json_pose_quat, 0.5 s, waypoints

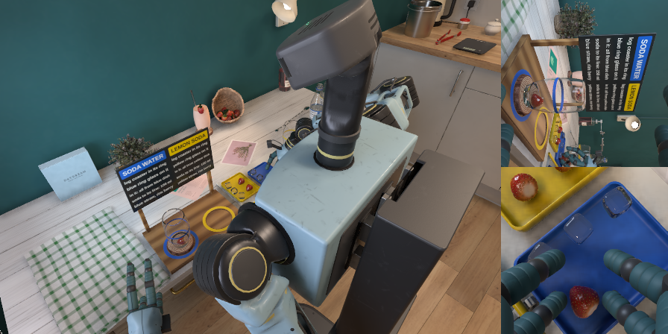R 422 -290 42, 36 35 -86, 69 -72 -1, 27, tips 19 -22 132, 19 22 131, -19 22 131, -19 -22 131. L 312 308 166, 86 -51 -7, 3 -8 100, 112, tips 19 66 131, 19 -66 131, -19 -66 131, -19 66 131. Base. Camera -126 384 823, 53 -54 -65, -73 -68 -4
{"right": {"position": [0.422, -0.290, 0.042], "rotation": [0.100, -0.895, -0.361, -0.241], "gripper": 0.027, "thumb": [0.019, -0.022, 0.132], "index": [0.019, 0.022, 0.131], "middle": [-0.019, 0.022, 0.131], "ring": [-0.019, -0.022, 0.131]}, "left": {"position": [0.312, 0.308, 0.166], "rotation": [0.584, 0.644, 0.346, 0.353], "gripper": 0.112, "thumb": [0.019, 0.066, 0.131], "index": [0.019, -0.066, 0.131], "middle": [-0.019, -0.066, 0.131], "ring": [-0.019, 0.066, 0.131]}, "base": [0.000, 0.000, 0.000]}

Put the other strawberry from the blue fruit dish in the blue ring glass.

{"right": {"position": [0.422, -0.291, 0.038], "rotation": [0.099, -0.895, -0.362, -0.241], "gripper": 0.006, "thumb": [0.019, -0.010, 0.129], "index": [0.019, 0.009, 0.128], "middle": [-0.019, 0.009, 0.128], "ring": [-0.019, -0.009, 0.128]}, "left": {"position": [0.312, 0.309, 0.166]}, "base": [0.000, 0.000, 0.001]}
